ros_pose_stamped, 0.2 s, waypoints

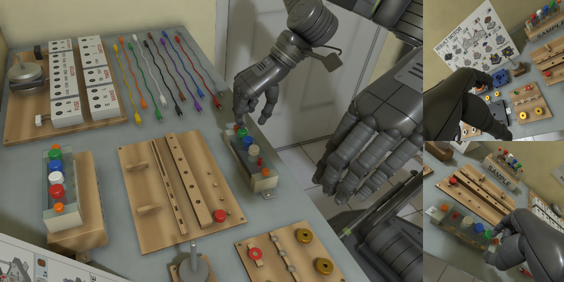R 464 -268 72, 2 1 -100, 98 -18 2, 17, tips 14 24 124, 15 69 125, 6 43 74, -10 40 66, -22 39 60. L 530 12 240, 0 0 -100, -100 0 0, 96, tips 15 12 123, 21 -106 124, 4 -106 125, -13 -107 122, -28 -104 102. Camera 825 158 517, -39 -63 -67, -86 51 2
right_pose: {position: {x: 0.4637, y: -0.2676, z: 0.0724}, orientation: {x: 0.766, y: 0.642, z: 0.011, w: 0.006}}
right_gripper: {position: 0.0167}
right_thumb: {thumb_x: 0.0145, thumb_y: 0.0243, thumb_z: 0.1243}
right_index: {index_x: 0.0152, index_y: 0.0687, index_z: 0.1246}
right_middle: {middle_x: 0.0059, middle_y: 0.0433, middle_z: 0.0742}
right_ring: {ring_x: -0.0097, ring_y: 0.0400, ring_z: 0.0661}
right_little: {little_x: -0.0216, little_y: 0.0393, little_z: 0.0596}
left_pose: {position: {x: 0.5299, y: 0.0124, z: 0.2398}, orientation: {x: 0.707, y: -0.707, z: -0.001, w: 0.000}}
left_gripper: {position: 0.0960}
left_thumb: {thumb_x: 0.0150, thumb_y: 0.0120, thumb_z: 0.1231}
left_index: {index_x: 0.0211, index_y: -0.1056, index_z: 0.1242}
left_middle: {middle_x: 0.0039, middle_y: -0.1062, middle_z: 0.1253}
left_ring: {ring_x: -0.0126, ring_y: -0.1069, ring_z: 0.1215}
left_little: {little_x: -0.0282, little_y: -0.1044, little_z: 0.1022}

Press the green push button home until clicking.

right_pose: {position: {x: 0.4687, y: -0.2630, z: 0.0792}, orientation: {x: 0.758, y: 0.652, z: -0.004, w: 0.001}}
right_gripper: {position: 0.0171}
right_thumb: {thumb_x: 0.0146, thumb_y: 0.0237, thumb_z: 0.1243}
right_index: {index_x: 0.0151, index_y: 0.0705, index_z: 0.1265}
right_middle: {middle_x: 0.0057, middle_y: 0.0433, middle_z: 0.0739}
right_ring: {ring_x: -0.0098, ring_y: 0.0402, ring_z: 0.0655}
right_little: {little_x: -0.0215, little_y: 0.0393, little_z: 0.0597}
left_pose: {position: {x: 0.5314, y: 0.0114, z: 0.2397}, orientation: {x: 0.707, y: -0.707, z: -0.002, w: 0.000}}
